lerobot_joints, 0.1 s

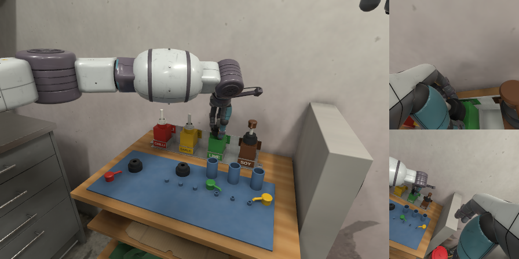R joints 131 70 -52 122 -88 108 -130, 521 -329 509, 0 0 -100, 100 0 0, 119, tips 21 -14 152, 30 130 154, 6 130 155. L joints 115 9 -92 64 53 -88 90, 936 -34 119, -1 2 -100, -83 -56 0, 41, tips 22 -26 153, 30 -87 155, 6 -86 154. Torso joints 450. Camera 255 -270 472, 80 40 -44, 46 -89 2
{"right_j1.pos": 130.8, "right_j2.pos": 69.7, "right_j3.pos": -52.3, "right_j4.pos": 121.8, "right_j5.pos": -87.7, "right_j6.pos": 107.8, "right_j7.pos": -129.9, "right_grip.pos": 100, "right_thumb_x.pos": 21.3, "right_thumb_y.pos": -13.6, "right_thumb_z.pos": 151.9, "right_index_x.pos": 29.9, "right_index_y.pos": 129.6, "right_index_z.pos": 153.6, "right_middle_x.pos": 5.8, "right_middle_y.pos": 130.3, "right_middle_z.pos": 154.5, "left_j1.pos": 114.9, "left_j2.pos": 9.4, "left_j3.pos": -91.9, "left_j4.pos": 64.2, "left_j5.pos": 52.7, "left_j6.pos": -88.4, "left_j7.pos": 90.1, "left_grip.pos": 34, "left_thumb_x.pos": 21.7, "left_thumb_y.pos": -25.8, "left_thumb_z.pos": 153.0, "left_index_x.pos": 29.8, "left_index_y.pos": -87.3, "left_index_z.pos": 154.7, "left_middle_x.pos": 5.9, "left_middle_y.pos": -86.3, "left_middle_z.pos": 154.1, "t1.pos": 449.8}

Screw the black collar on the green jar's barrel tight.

{"right_j1.pos": 130.8, "right_j2.pos": 69.6, "right_j3.pos": -52.4, "right_j4.pos": 121.9, "right_j5.pos": -87.8, "right_j6.pos": 107.9, "right_j7.pos": -129.8, "right_grip.pos": 100, "right_thumb_x.pos": 21.2, "right_thumb_y.pos": -13.5, "right_thumb_z.pos": 151.9, "right_index_x.pos": 30.0, "right_index_y.pos": 129.5, "right_index_z.pos": 153.6, "right_middle_x.pos": 5.7, "right_middle_y.pos": 130.2, "right_middle_z.pos": 154.5, "left_j1.pos": 114.5, "left_j2.pos": 16.0, "left_j3.pos": -91.0, "left_j4.pos": 71.3, "left_j5.pos": 54.5, "left_j6.pos": -74.4, "left_j7.pos": 71.1, "left_grip.pos": 22, "left_thumb_x.pos": 23.7, "left_thumb_y.pos": -52.2, "left_thumb_z.pos": 146.3, "left_index_x.pos": 29.1, "left_index_y.pos": -68.4, "left_index_z.pos": 149.7, "left_middle_x.pos": 6.4, "left_middle_y.pos": -77.5, "left_middle_z.pos": 151.3, "t1.pos": 450.3}
